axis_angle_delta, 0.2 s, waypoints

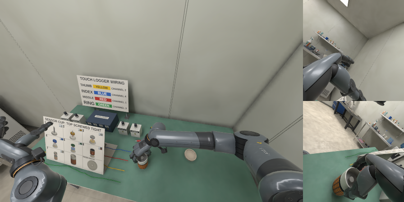R 415 9 106, 0 0 -100, -21 98 0, 58, tips 17 7 124, 27 81 125, 6 82 124, -14 43 56. L 429 387 469, 99 12 -3, 10 -92 -38, 96, tips 17 13 122, 29 -106 123, 6 -107 125, -18 -107 121. Base. Camera 134 -11 777, 75 -10 -65, -13 -99 0

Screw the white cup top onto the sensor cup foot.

right position: 0.0 0.0 -0.3; rotation: -0.04 -0.03 -1.00 13.0; gripper: 4.4; thumb: 0.0 2.1 -0.1; index: -0.1 -1.1 -0.1; middle: 0.0 -1.0 -0.2; ring: 0.0 0.0 0.0
left position: 0.0 0.0 0.0
base: 0.0 0.0 0.0
